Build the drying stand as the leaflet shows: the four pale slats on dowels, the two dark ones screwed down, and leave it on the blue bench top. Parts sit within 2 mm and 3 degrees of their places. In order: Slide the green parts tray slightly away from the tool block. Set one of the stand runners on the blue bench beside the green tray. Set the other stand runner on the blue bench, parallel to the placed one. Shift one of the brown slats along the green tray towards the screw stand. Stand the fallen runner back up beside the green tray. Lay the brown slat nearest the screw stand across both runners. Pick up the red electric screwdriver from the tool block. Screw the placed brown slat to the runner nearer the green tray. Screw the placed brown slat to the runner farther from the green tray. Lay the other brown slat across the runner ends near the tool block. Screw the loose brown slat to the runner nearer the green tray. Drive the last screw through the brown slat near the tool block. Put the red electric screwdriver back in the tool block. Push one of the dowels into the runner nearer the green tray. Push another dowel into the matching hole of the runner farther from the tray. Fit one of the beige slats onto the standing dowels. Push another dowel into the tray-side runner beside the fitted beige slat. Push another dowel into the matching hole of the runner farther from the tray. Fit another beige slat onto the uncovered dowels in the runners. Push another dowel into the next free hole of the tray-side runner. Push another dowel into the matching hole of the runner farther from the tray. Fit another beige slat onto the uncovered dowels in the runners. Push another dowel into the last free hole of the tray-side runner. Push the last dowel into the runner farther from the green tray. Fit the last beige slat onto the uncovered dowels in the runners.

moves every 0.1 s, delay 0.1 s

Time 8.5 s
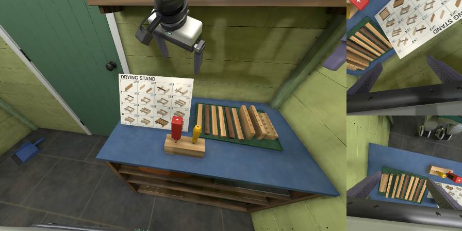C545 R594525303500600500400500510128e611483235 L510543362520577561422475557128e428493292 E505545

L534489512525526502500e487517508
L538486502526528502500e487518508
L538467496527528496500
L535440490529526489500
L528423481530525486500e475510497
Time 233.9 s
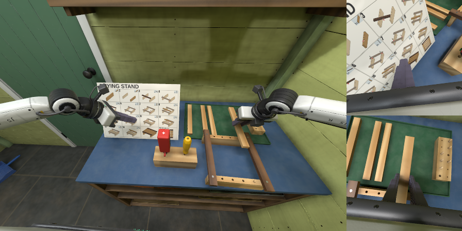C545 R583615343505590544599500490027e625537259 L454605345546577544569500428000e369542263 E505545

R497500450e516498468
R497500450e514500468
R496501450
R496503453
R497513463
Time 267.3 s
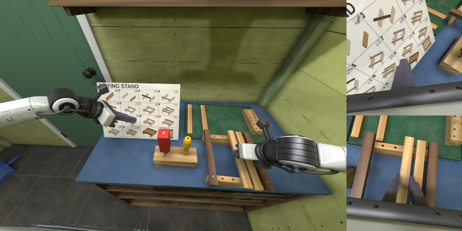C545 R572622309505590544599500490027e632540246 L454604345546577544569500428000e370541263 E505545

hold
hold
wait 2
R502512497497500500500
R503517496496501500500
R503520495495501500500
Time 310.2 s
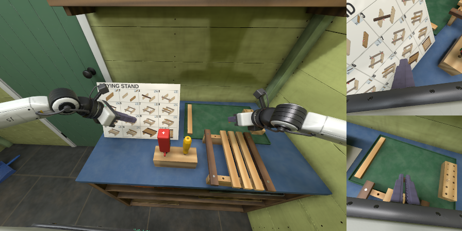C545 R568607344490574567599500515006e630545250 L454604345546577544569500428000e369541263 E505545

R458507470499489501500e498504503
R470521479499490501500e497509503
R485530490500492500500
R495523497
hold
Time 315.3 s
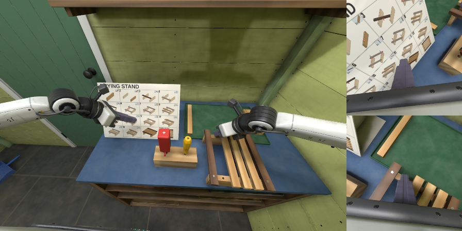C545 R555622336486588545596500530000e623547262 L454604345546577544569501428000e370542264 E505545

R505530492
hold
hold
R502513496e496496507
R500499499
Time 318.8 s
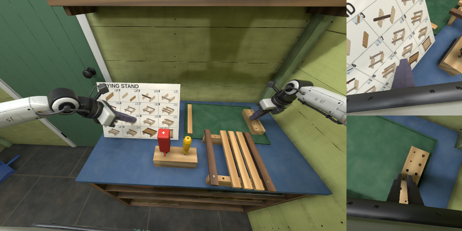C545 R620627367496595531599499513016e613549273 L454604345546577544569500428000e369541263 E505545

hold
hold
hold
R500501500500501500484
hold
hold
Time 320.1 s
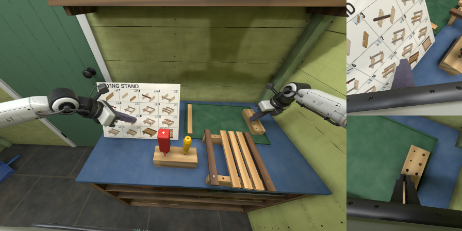C545 R620628367497595531599499513006e613549273 L454604345546577544569500428000e369541263 E505545

R500483500
R500482499500499500500
R498479497500495501500
R493475493500491501500
R483475482500487500500
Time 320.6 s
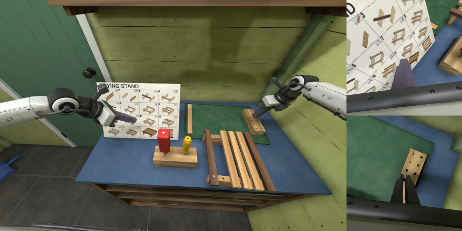C545 R619618366495595531598500518006e616544270 L454604345546577544569500428000e369541263 E505545

R474478471499485500500
R468487462499485501500
R465495460500486501500
R464500459499487501500
R464501458499487501500
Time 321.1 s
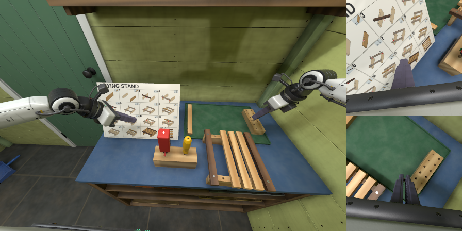C545 R605610351488595530591499541006e626541257 L454604345546577544569500428000e369541263 E505545

R464501458499486501500e512496476
R464501458499486501500
R463500459499486501500
R464501458499486500500
R464501458499486500500
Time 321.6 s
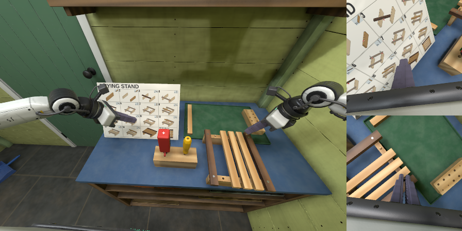C545 R584610326480595525577499564006e633540243 L454605345546577544569500428000e369541263 E505545

R464501458499486501500
R464501459499486501500
R465501459499487501500
R465500459499488500500
R465500459499488500500
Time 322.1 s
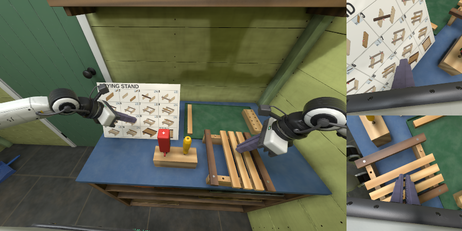C545 R566610306475595519560500580006e634540238 L454604345546577544569500428000e369541263 E505545

R465503459499487501500e499499504
R468508462499487501500
R479516475499490501500
R491523489500493500500
R498517497500496500500
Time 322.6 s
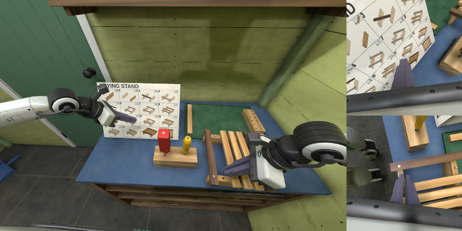C545 R549615286471595512539500592006e633542241 L454604345546577544569500428000e370541263 E505545

hold
R500500500
hold
hold
R500503501
R499506501
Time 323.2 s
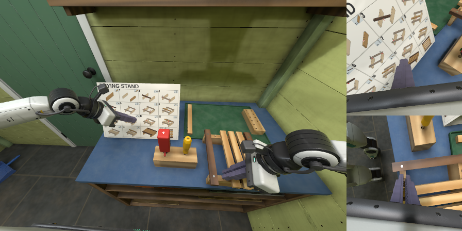C545 R549618285471595511537500593006e633543242 L454604345546577544569500428000e369541263 E505545

R499507500
R500508500
R500509500
R500509500
R500508501
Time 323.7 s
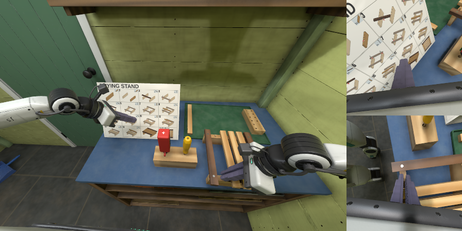C545 R548622286471595512537500593006e633545242 L454604345546577544569500428000e369541263 E505545

hold
hold
R500503501500500500510
R500500501500500500509
hold
hold
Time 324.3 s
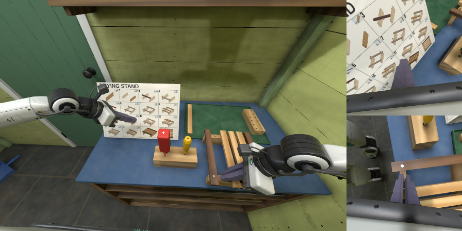C545 R548622285471595511537500593008e633545242 L454604345546577544569500428000e369541263 E505545

hold
R500499500
R500496500
R501492500499500499500
R502492499497500494500
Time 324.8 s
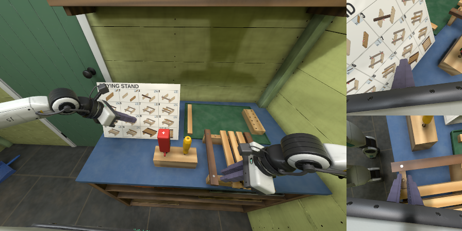C545 R548620286471595511537500593015e633544242 L454604345546577544569500428000e369541263 E505545

R502494498496500490500
R501497499498500492500
hold
hold
hold
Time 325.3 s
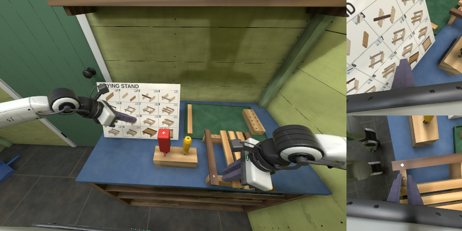C545 R549619285481598508537499593015e630543250 L454604345546577544569500428000e369541263 E505545

hold
R500500500499500500485
hold
hold
hold
R500502500
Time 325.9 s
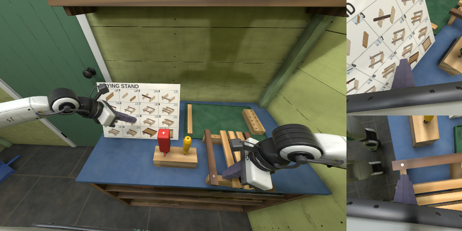C545 R549619285481598507537500593000e630543250 L454604345546577544569500428000e369541263 E505545

R500505500
R500509499
R501513498
R502520498e500503500
R502523497499500500500e501505499
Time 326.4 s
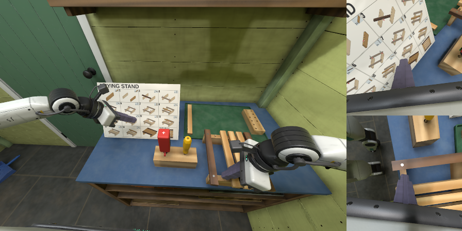C545 R549621286481598508537499593000e630544250 L454604345546577544569500428000e370541263 E505545

R502523497
R503521496
hold
R503519496
hold
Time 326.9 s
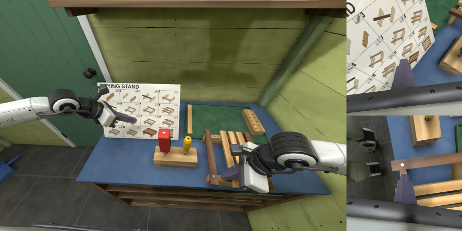C545 R549623286480597510537498593000e631545249 L454605345546577544569500428000e370542264 E505545

hold
R501507498
R500497499
R500495500
R499496500
hold
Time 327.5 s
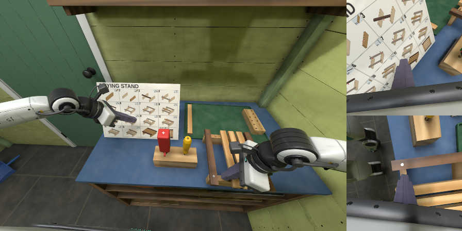C545 R549622285481598507537500593000e630544250 L454604345546577544569500428000e369541263 E505545

hold
R498484506501504502500
R496469515503508505500
R492474530503510506500
R489488544503511506500
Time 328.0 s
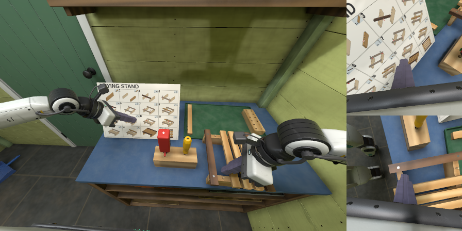C545 R547613292476596513546500589000e630542250 L454604345546577544569500428000e369541263 E505545

R487498551503511506500e490501521
R487503552504510506500e489502521
R487505552504510506500e485505523
R488506552505510505500e486507521
R488506552505510505500e484508521
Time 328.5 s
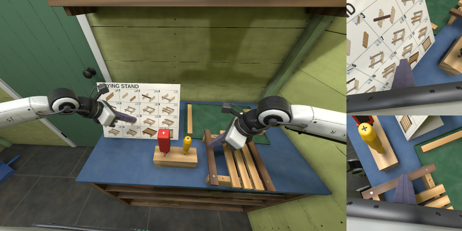C545 R541613318470593522561501579000e624543260 L454604345546577544569500428000e369542263 E505545

R488506553505510505500e482507522
R488505553505510505500e480507522
R488506552506510504500
R488505552506511504500
R489505553506511504500
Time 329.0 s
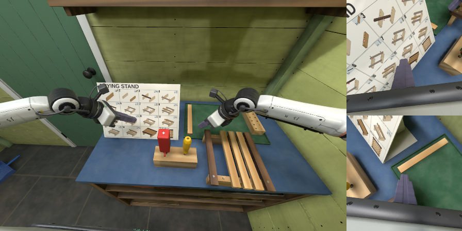C545 R534616346468588536575500566000e614547272 L454604345546577544569500428000e369541263 E505545

R489505553506510504500
R489507552506510504500
R490512551507511503500
R491518547507511503500
R494527532507510503500
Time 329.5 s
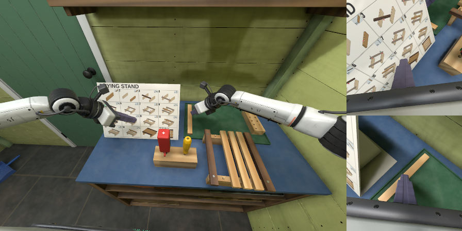C545 R528622377471580552588500548000e595555285 L454604345546577544569500428000e370541263 E505545

R497532517506509502500
R499522507504505501500
hold
R501501500
hold
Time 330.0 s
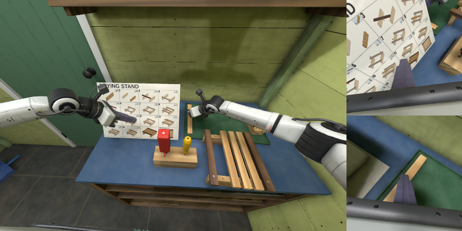C545 R527630382474577559591500541000e590561285 L454604345546577544569500428000e370541263 E505545

hold
hold
R500505500
R499510500
R499511500
R501509499
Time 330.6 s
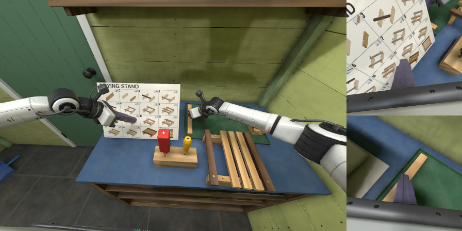C545 R527633382474577559591500541000e590563285 L454604345546577544569500428000e369541263 E505545

R505506498
R509506497
R516506497e509497497
R522506497
R524506497
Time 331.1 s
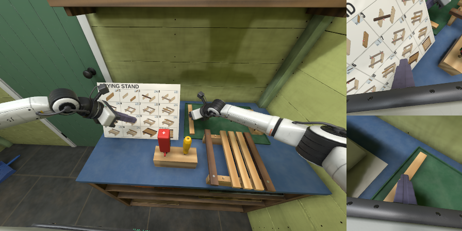C545 R531634381473576560591500541000e594562283 L454604345546577544569500428000e370542263 E505545

R524506497
R519506497
R514506498
R509506498
hold
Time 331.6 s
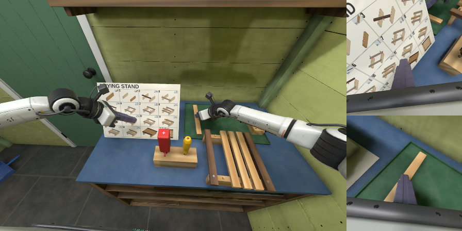C545 R539634381473576560591500542000e598561281 L454604345546577544569500428000e370541263 E505545

R502503499
R502499500
R501494500
R500490500
R499491500
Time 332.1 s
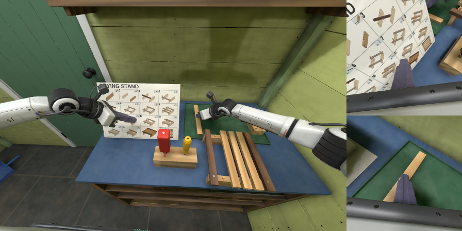C545 R540633380474577559591500541000e598561281 L454605345546577544569500428000e369541263 E505545

hold
hold
hold
R500497501492515498537
R501494502485530496500
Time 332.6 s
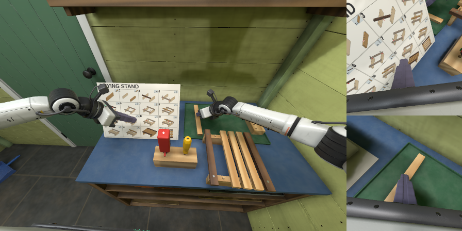C545 R540630380479580557594501533000e596559283 L454604345546577544569500428000e369541263 E505545

R500499501484532497500
R502508498486527498500
R502508498492516499500
hold
hold
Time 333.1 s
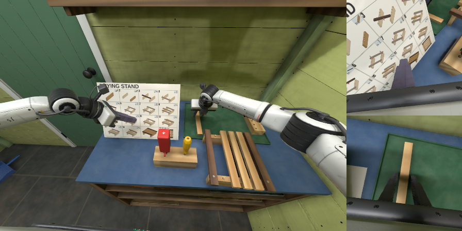C545 R541632380502590544600500494037e581557290 L454605345546577544569500428000e370541263 E505545

R500500500500500500500
hold
R499500500
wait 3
R500507501
R500514501500499500500
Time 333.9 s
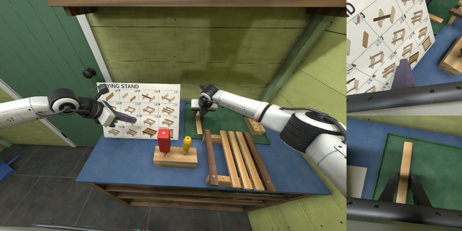C545 R541632380502590544600500494037e580557290 L454604345546577544569500428000e369541263 E505545

R500511500
hold
hold
hold
R500500500500500500463
R500500500
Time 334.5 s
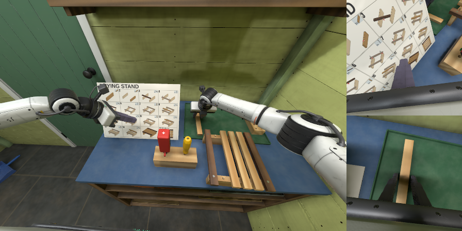C545 R541636380502590544600500495037e580559290 L454605345546577544569500428000e369541263 E505545

hold
hold
hold
hold
R500486500
R500471500
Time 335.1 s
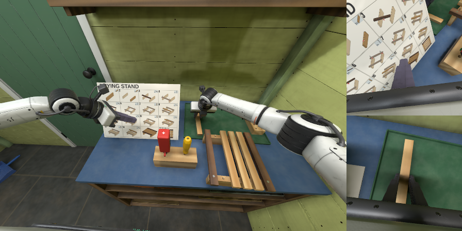C545 R541633380502590544600500495027e581558290 L454605345546577544569500428000e369541263 E505545

R500457501
R500452498e509473503
R503457485499501500500
R505467469
R508480458500501500500
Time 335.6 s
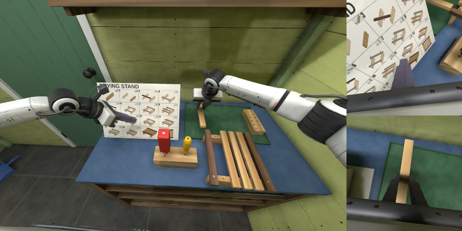C545 R542613376502590544600500494027e587548290 L454605345546577544569500428000e370541263 E505545

R509491451
R509498448499501500500
R509500447499502500500
R509502447
R509502448
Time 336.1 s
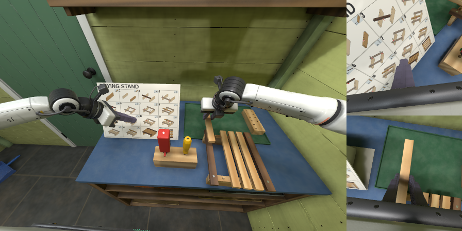C545 R546608349503589545600500492027e605545280 L454605345546577544569500428000e369541263 E505545

R509501448498501500500
R509502448e519497481
R509505448499502499500
R508509450
R506520463499501500500
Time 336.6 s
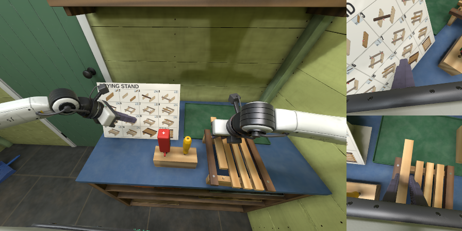C545 R551610318505590544600499490027e619546266 L454604345546577544569500428000e369541263 E505545

R504527478
R502520490
R500507496
hold
hold
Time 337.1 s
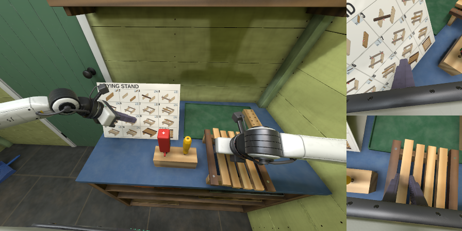C545 R552618312505590543599500490027e621550263 L454604345546577544569500428000e369541263 E505545

R501503501
R501505501
R501505500
R500505500
R500506500
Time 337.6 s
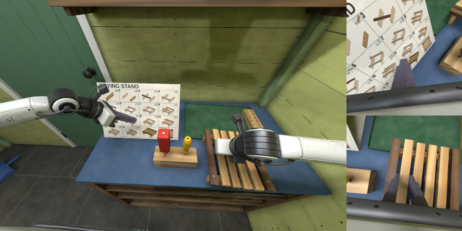C545 R552620312505590543599500490027e621551263 L454604345546577544569500428000e369541263 E505545

R501507499
hold
hold
R500503499499501500510
R500500500499500500505
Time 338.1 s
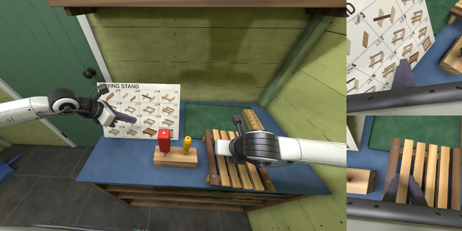C545 R552620312505590544599500490027e621551263 L454605345546577544569500428000e370541263 E505545

hold
hold
hold
R500499500
R500495500
R500491500
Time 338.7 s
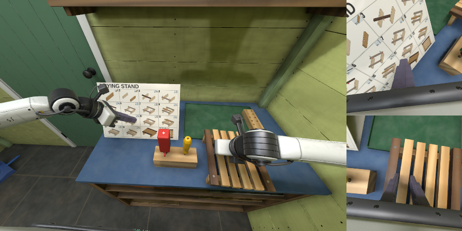C545 R552620312505590543599500490032e621551263 L454604345546577544569500428000e369541263 E505545

R500493500
hold
hold
hold
R500500500500500500468
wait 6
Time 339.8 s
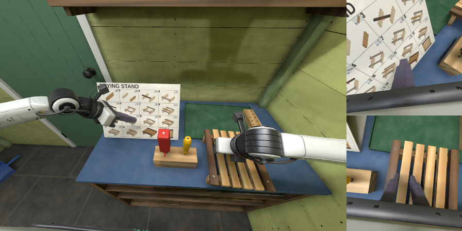C545 R552618312505590543599500490032e621550263 L454604345546577544569500428000e369541263 E505545

hold
hold
hold
R500503500e499499501
R500506501e499500501
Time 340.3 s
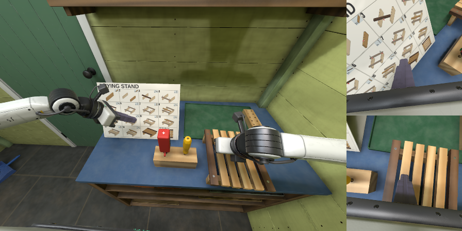C545 R552618312505590543599500490000e621550263 L454604345546577544569500428000e369541263 E505545

R501509501e499502500
R501512499
R502517498
R503521497
R503522496
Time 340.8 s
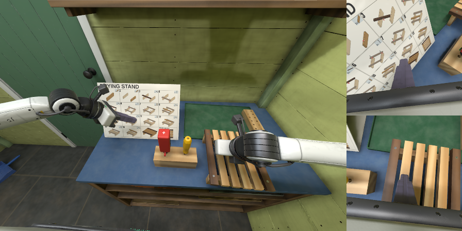C545 R553621313504589545599500490000e622551263 L454605345546577544569500428000e370542264 E505545

R503522496
hold
hold
R502502499496501500500
R500485501
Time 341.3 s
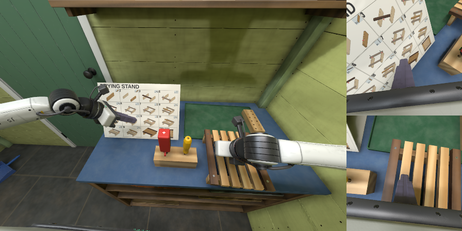C545 R553620312505589544599500489000e622551263 L454605345546577544569500428000e370542263 E505545

R499482503
hold
R500498500
hold
R501497500500500500540 L500501500500500500540
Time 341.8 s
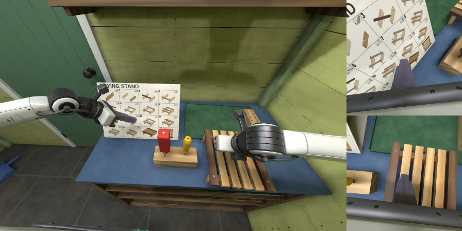C545 R552616313505590543599500489000e621549263 L454604345546577544569500428000e369541263 E505545

R502483497500500500540 L500500500500500500540
R503467494500500500540e505481497 L500499500500500500540
R505458490500500500540e505477495 L500498500500500500540
R507455487500500499540e507477492 L500499500500500500540e500499501
R508454486500500500540e507477490 L500500500500500500528e500501500
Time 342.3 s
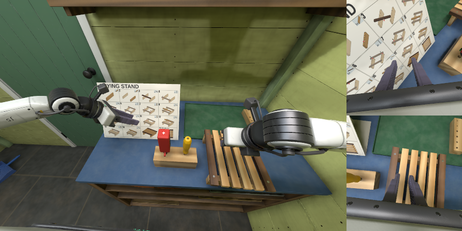C545 R554601309505590543599500489037e623542262 L454604345546577544569500428052e370541263 E505545

R508455486499500500526e507478489 Le500501500
R508458487e505479490
R507465489
R503480493
R501494498
